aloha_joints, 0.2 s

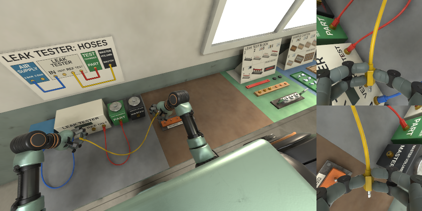R joints 4 2 111 23 -94 -35, 502 -159 136, 34 36 -87, 67 56 49, 8, tips 0 -14 130, 12 11 131, -12 11 131. L joints 5 20 108 40 -90 -31, 502 245 135, 31 -34 -89, -67 58 -46, 7, tips 0 14 130, 12 -9 131, -12 -11 131. Torso joints 800. Base. Camera 123 -27 754, 57 -22 -79, -36 -93 0
[0.080, 0.355, 1.891, 0.690, -1.570, -0.544, 0.05, 0.000, 0.014, 0.130, 0.012, -0.009, 0.131, -0.012, -0.011, 0.131, 0.072, 0.028, 1.941, 0.397, -1.633, -0.611, 0.07, 0.000, -0.014, 0.130, 0.012, 0.011, 0.131, -0.012, 0.011, 0.131, 0.800, 0.000, 0.000, 0.000]

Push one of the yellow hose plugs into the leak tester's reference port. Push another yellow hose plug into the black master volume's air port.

[0.138, 0.341, 1.800, 0.728, -1.609, -0.733, 0.00, 0.000, -0.006, 0.114, 0.012, 0.005, 0.123, -0.012, 0.007, 0.119, 0.121, -0.016, 1.857, 0.402, -1.650, -0.775, 0.00, 0.000, 0.005, 0.117, 0.012, -0.007, 0.119, -0.012, -0.005, 0.120, 0.800, 0.000, 0.000, 0.000]
